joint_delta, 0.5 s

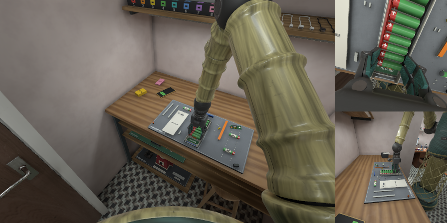R joints 121 -3 -2 103 11 -18 26, 717 -223 55, 0 0 -100, -57 -82 0, 64. Torso joints 794. Base. Camera 133 -7 797, 72 -5 -69, -7 -100 0

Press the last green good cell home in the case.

R500505503500500501497515 B500500500
